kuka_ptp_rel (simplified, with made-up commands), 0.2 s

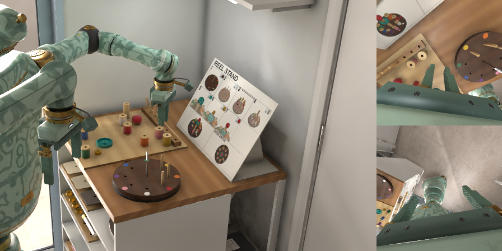R joints 130 43 -93 114 -101 122 -149, 375 -168 366, 0 0 -100, 0 -100 0, 110. L joints 107 96 -106 106 120 -103 43, 348 529 142, 1 0 -100, 0 -100 0, 24. Torso joints 352. Base. Camera 980 -1145 1086, -27 84 -47, 94 33 5

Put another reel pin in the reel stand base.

R: PTP_REL {A1 0.43, A2 -0.10, A3 0.07, A4 -0.25, A5 0.12, A6 0.36, A7 -0.27}
L: PTP_REL {A1 1.23, A2 3.04, A3 -0.95, A4 -5.51, A5 -0.19, A6 0.01, A7 -8.44}
SET_torso({t1 -2.7})
